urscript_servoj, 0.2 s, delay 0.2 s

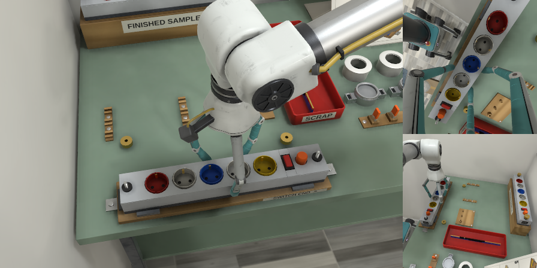R joints 121 25 -108 125 103 -72 100, 471 5 48, 0 0 -100, 100 -10 0, 70, tips 0 -50 199, 31 21 199, -31 21 199. Torso joints 243. Camera 125 138 645, 58 -14 -80, -27 -96 -2
servoj([2.1166, 0.4414, -1.8897, 2.1885, 1.7991, -1.2596, 1.7474])
rq_move(153)
set_thumb([0.000, -0.050, 0.199])
set_index([0.031, 0.021, 0.199])
set_middle([-0.031, 0.021, 0.199])
set_torso([0.243])

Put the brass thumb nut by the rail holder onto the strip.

servoj([2.1400, 0.4461, -1.8693, 2.1838, 1.8357, -1.2775, 1.7347])
rq_move(118)
set_thumb([0.000, -0.055, 0.199])
set_index([0.046, 0.027, 0.199])
set_middle([-0.045, 0.027, 0.199])
